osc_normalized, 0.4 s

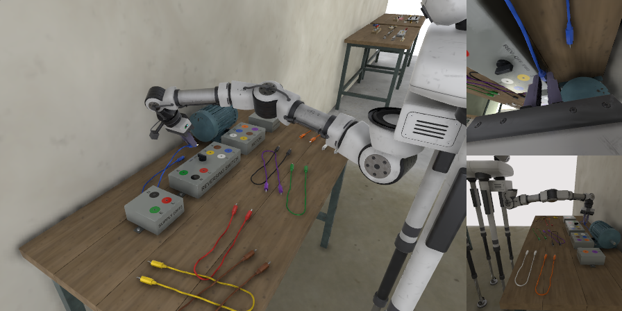R 885 -43 91, -21 -45 -87, 97 -19 -13, 12. Base. Camera 232 741 646, 44 -73 -52, -86 -52 0

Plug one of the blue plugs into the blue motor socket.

[-0.052, -0.209, 0.202, 0.366, -0.135, -0.218, 0.99, 0.000, 0.000, 0.000]
